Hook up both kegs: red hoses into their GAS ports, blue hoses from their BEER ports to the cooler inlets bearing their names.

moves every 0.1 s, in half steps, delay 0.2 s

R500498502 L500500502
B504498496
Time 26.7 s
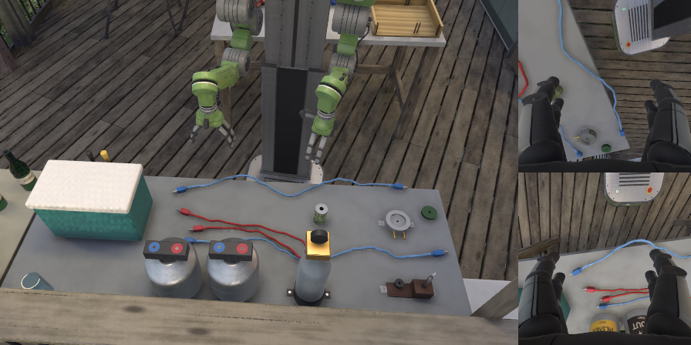C551 R455762499500600500598500482126t518426647i518574647m482574647r482426647e476727568 L552762491498600499544501590126t518574647i518426647m482426647r482574647e576728559

R500500502 B513492487
B526485475
B537477464
B546472455
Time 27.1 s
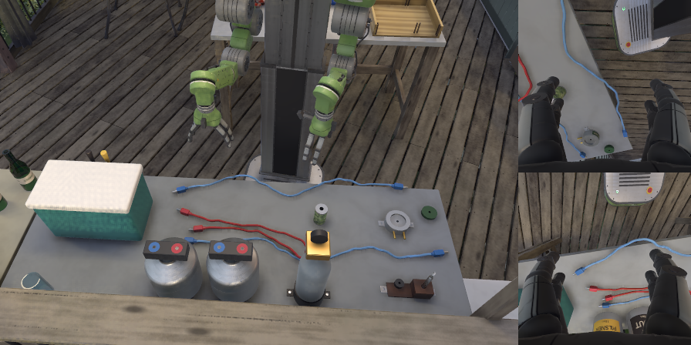C551 R451761500499600500598501479126t518426647i518574647m482574647r482426647e474727567 L548762489497600499547502588126t518574647i518426647m482426647r482574647e574728557

L489502491 B550469451
B550469451
B546471454
B539476461
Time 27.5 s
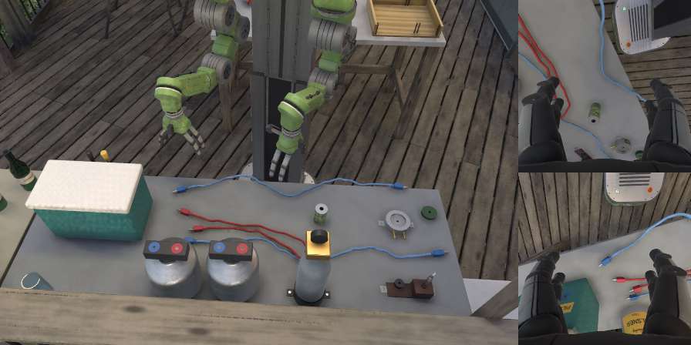C551 R423763493500600501594500466126t518426647i518574647m482574647r482426647e457727558 L517763469498600500558501582126t518574647i518426647m482426647r482574647e555728536

B529482471
B516490484
hold
hold
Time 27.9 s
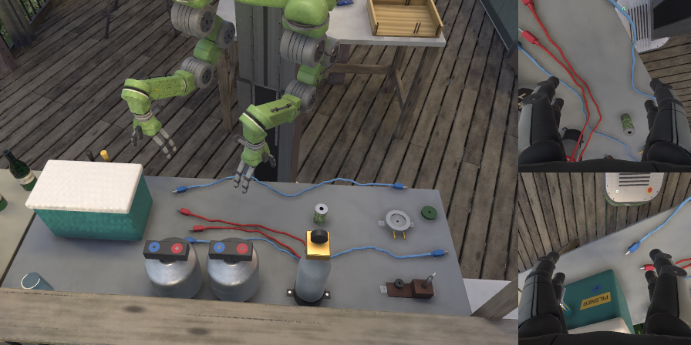C551 R400763492501600500590500457126t518426647i518574647m482574647r482426647e441727553 L492763458499600500566501575126t518574647i518426647m482426647r482574647e535728519

hold
hold
hold
hold
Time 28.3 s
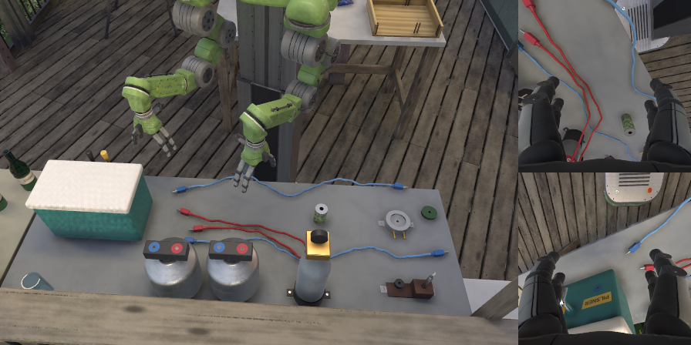C551 R402762493500600500590500456126t518426647i518574647m482574647r482426647e440727553 L494762459498600500566502575126t518574647i518426647m482426647r482574647e534728518

hold
hold
hold
hold
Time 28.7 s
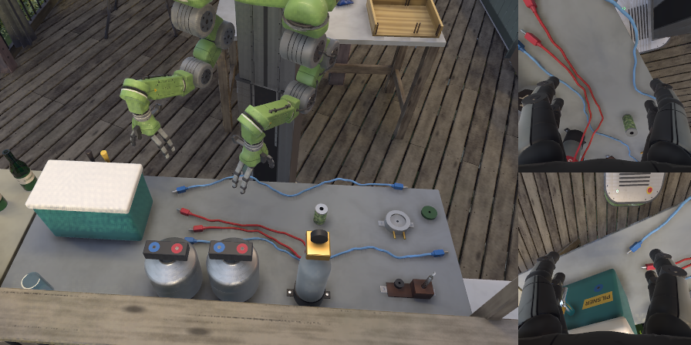C551 R401763492500600500590500456126t518426647i518574647m482574647r482426647e439727552 L492763458498600500566501575126t518574647i518426647m482426647r482574647e534728518

R503502501 L503504501
R500516500e499516498 L500516500e499516498
R498534501e500532500 L498532501e500532500
R498542501e500542500 L498542501e500542500
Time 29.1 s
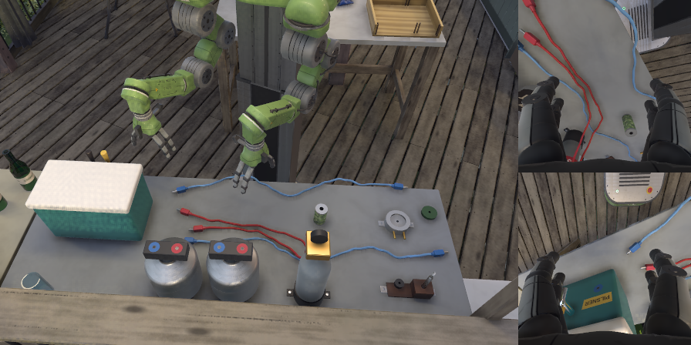C551 R401763492500600500590500456126t518426647i518574647m482574647r482426647e439728552 L493763458498600500566501575126t518574647i518426647m482426647r482574647e534729518

R501540502e500542500 L501540502e500540500
R503528501e500530500 L503528501e500530500
Re500516500 L504512503
hold
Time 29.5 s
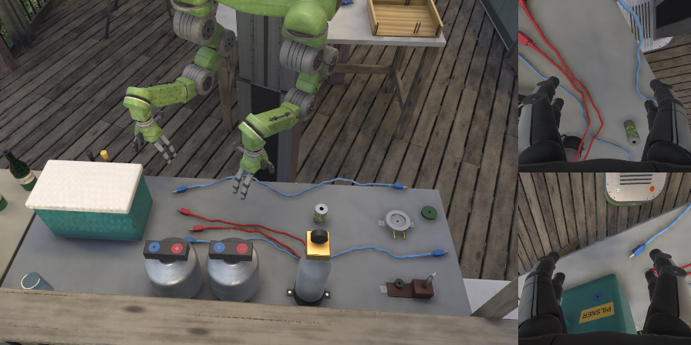C551 R401772492500600500590500456126t518426647i518574647m482574647r482426647e439736552 L493772458498600500566501575126t518574647i518426647m482426647r482574647e534736518

hold
hold
L500500500t500499500i500501500m500501500r500499500
Rt500506500i500494500m500494500r500506500 L498500501500504500500t500494500i500506500m500506500r500494500
Rt500512500i500489500m500489500r500511500 L496502500499508498500t500488500i500512500m500512500r500488500
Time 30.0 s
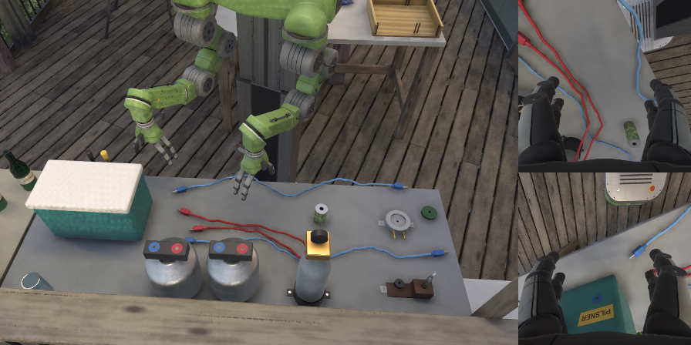C551 R401772492500600500590500456126t518426647i518574647m482574647r482426647e439737552 L493772458498600500566501575126t518574647i518426647m482426647r482574647e534738518

Rt500511500i500489500m500489500r500511500 L489502497498520496500t500489500i500512500m500512500r500488500
Rt500509499i500489499m500489499r500511499 L483504493495534496500t500491500i500511500m500511500r500489500
Rt500506500i500489500m500489500r500511500 L474506489495550496500t500494500i500511500m500511500r500489500
Rt500505500i500489500m500489500r500511500 L467508488495562494500t500495500i500511500m500511500r500489500
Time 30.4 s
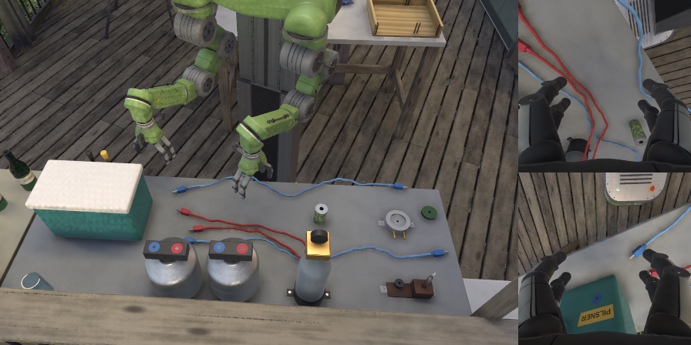C551 R401772492500600500590500456109t518438647i518563647m482563647r482437647e439737552 L491773457500600499574500567108t518562647i518438647m482438647r482562647e533738517

Rt500506500i500488500m500488500r500512500 L459508485494570492500t500495500i500511500m500511500r500489500
Rt500507500i500489500m500489500r500511500 L456508485491574491500t500493500i500511500m500511500r500489500
Rt500508500i500489500m500489500r500511500 L453508484491576491500t500492500i500511500m500511500r500489500
Rt500508500i500488500m500488500r500512500 L453510484493576490500t500492500i500511500m500511500r500489500e473510478
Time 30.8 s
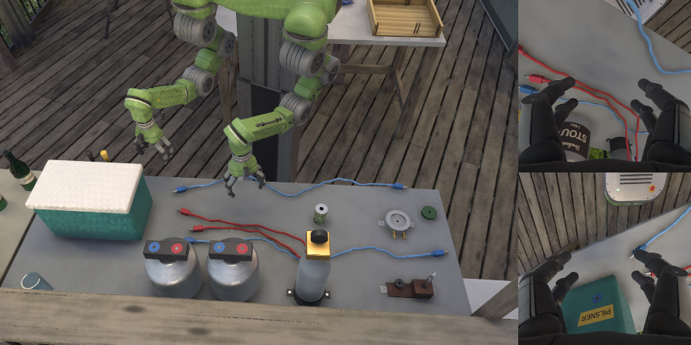C551 R401772492500600500590500456088t518445647i518549647m482549647r482451647e439737552 L483775454504600494596497526089t518555647i518451647m482451647r482549647e530738513

Rt500508500i500488500m500488500r500512500 L451508483494574489500t500491500i500512500m500512500r500488500e467512476
Rt500509500i500488500m500488500r500512500 L448508482494574488500t500491500i500512500m500512500r500488500
Rt500509500i500488500m500488500r500512500 L444510479494574488500t500491500i500512500m500512500r500488500
Rt500510500i500489500m500489500r500511500 L442512478494574488500t500490500i500511500m500511500r500489500
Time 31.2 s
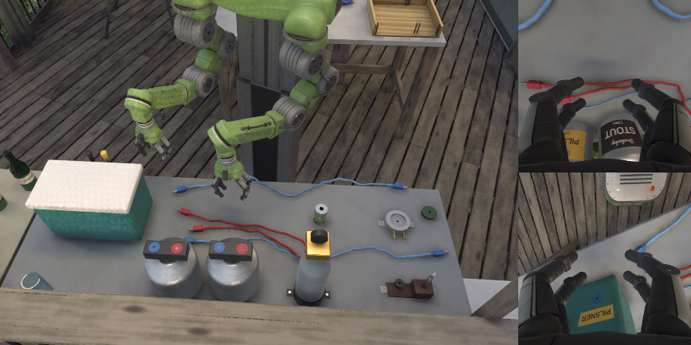C551 R401772492500600500590500456065t518455647i518536647m482536647r482464647e439738552 L473777450507599487595489471065t518545647i518464647m482464647r482536647e524739508

Rt500512500i500494500m500494500r500506500 L440516475494576488500t500488500i500506500m500506500r500494500
Rt500512500i500496500m500496500r500504500 L439520473493574486500t500488500i500505500m500505500r500495500
L438528471493572486500t500497499i500503499m500503499r500497499
Rt500507498i500486496m500486496r500514496 L441536470494566488500t500492498i500515496m500515496r500485496
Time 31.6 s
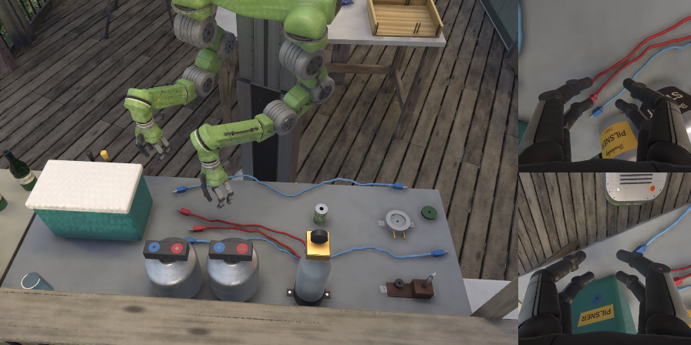C551 R401772492500600500590500456041t518468647i518525647m482525647r482475647e439738552 L460780444508597478564478426041t518532647i518475647m482475647r482525647e516739503

Rt500502500i500499500m500499500r500501500 L455538474493554490500t500497500i500501500m500501500r500499500
Rt500505499i500494498m500494498r500506498 L470534477495542494500t500494499i500506498m500506498r500494498
Rt500501501i500506502m500506502r500494502 L485522488496526497500t500498501i500493502m500493502r500507502
Ri500504501m500504501r500496501 L495512494497512499500i500495501m500495501r500505501
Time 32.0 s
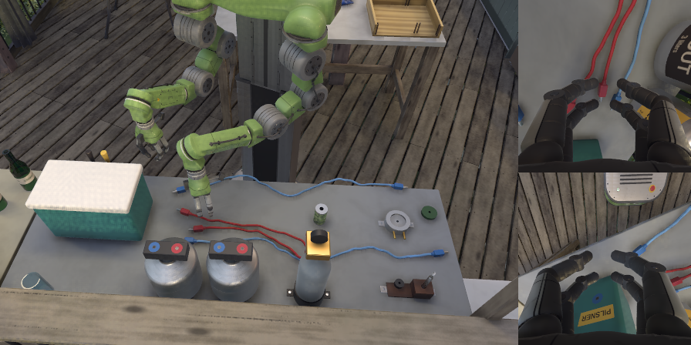C551 R401772492500600500590500456027t518475646i518518645m482518645r482482645e439738552 L448788438506596471523470407026t518525646i518483645m482483645r482517645e508740499

hold
L503502501500502500500
R501500502
hold
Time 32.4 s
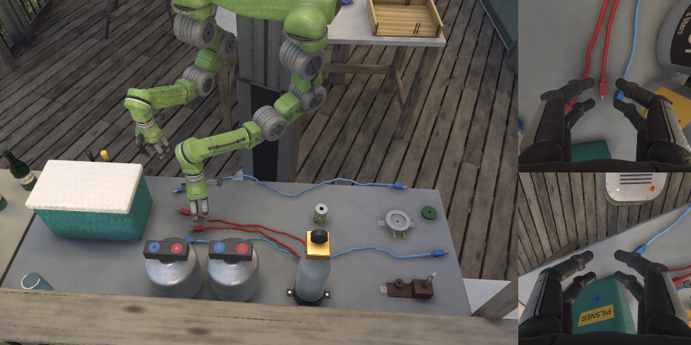C551 R401772492500600500590500456030t518477647i518522647m482522647r482478647e439738552 L446790436505595469514469406029t518523647i518478646m482478646r482522646e507741498

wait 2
R504498503 L503498501
hold
L504498503
hold
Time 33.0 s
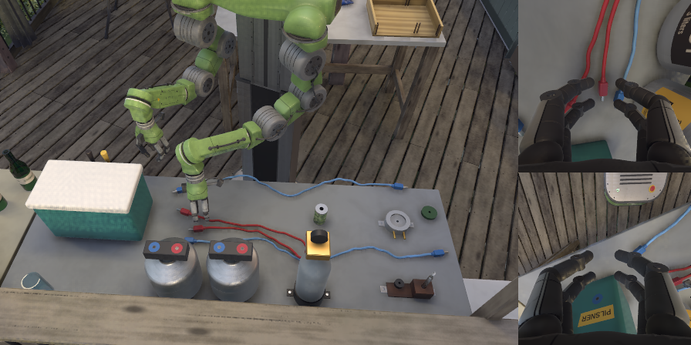C551 R401772492500600500590500456030t518477647i518522647m482522647r482478647e439738553 L447790436505595470514469406030t518523647i518477646m482477646r482523646e507741498

hold
hold
L502504499
L503514496498500501500
L503528494496500500500
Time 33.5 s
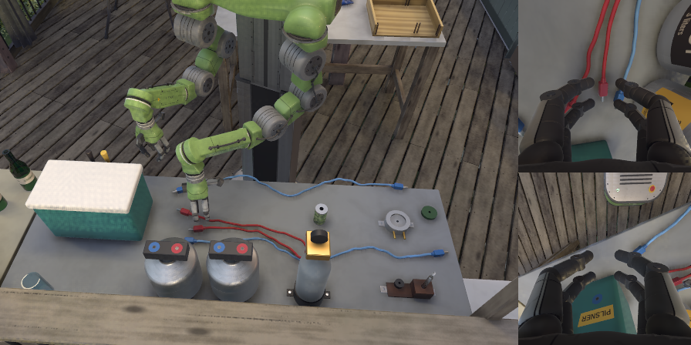C551 R401772492500600500590500456030t518477647i518522647m482522647r482478647e440738553 L447790436505595470514469406030t518523647i518477646m482477646r482523646e507741499

L503538492494502501500
L503540492496502500500
L504538491
L504534491
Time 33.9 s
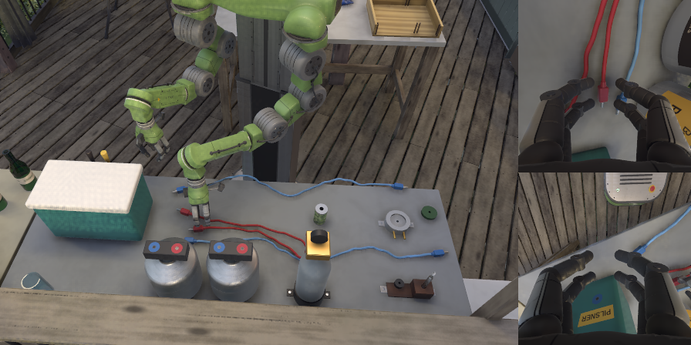C551 R401772492500600500590500456030t518477647i518522647m482522647r482478647e440738553 L447797435504594467513467407030t518523647i518477646m482477646r482523646e508744499

R501498502 L503528492
L503518492498500501500
L503512496
L504510498
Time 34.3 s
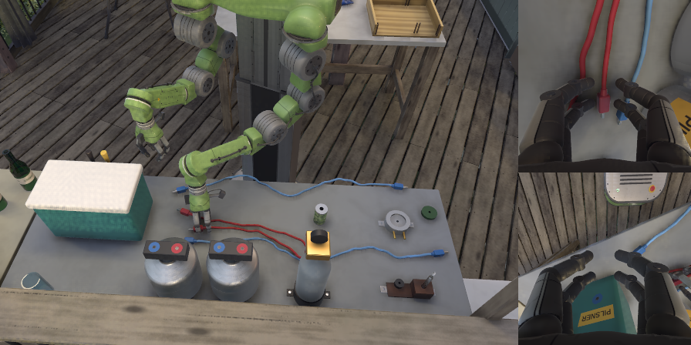C551 R401772492500600500590500456030t518477647i518522647m482522647r482478647e440738553 L447803432505594467513466407030t518523647i518477646m482477646r482523646e507746498

hold
hold
L504512498i500500501
hold
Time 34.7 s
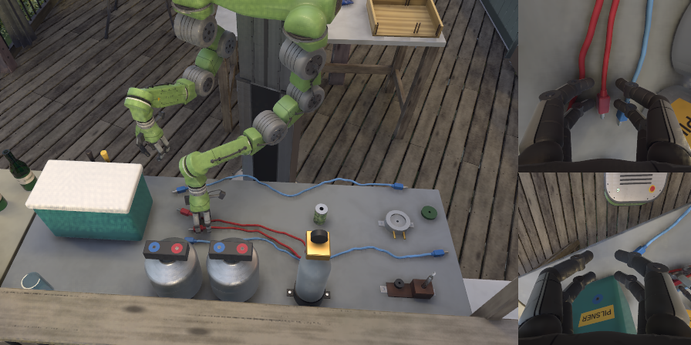C551 R401772493500600500590500456030t518477647i518522647m482522647r482478647e439738553 L447804432505594467513466407030t518523647i518477646m482477646r482523646e507746498

hold
L504514498i500500502
L504516498
Li500499502
hold
R501500497
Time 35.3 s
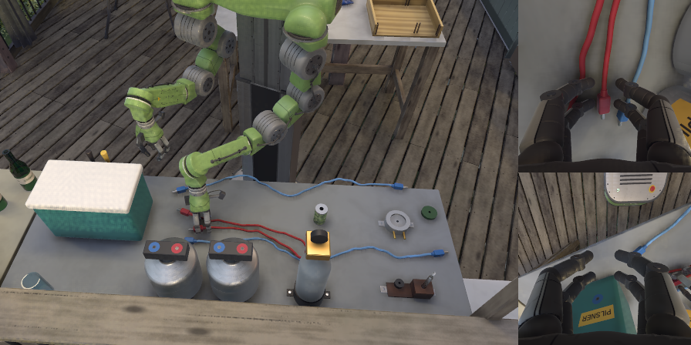C551 R401772493500600500590500456030t518477647i518522647m482522647r482478647e439738553 L447804432505594467513467407029t518523647i518478646m482478646r482523646e507746498

hold
Lt500497500i500502501m500502501r500498500
Lt500496499i500504499m500504499r500496499
Lt500486495i500519493m500519493r500481493
Lt500476489i500534484m500533484r500466484
Lt500474487i500538480m500536480r500463480
L504506500t500485492i500523488m500531484r500467483
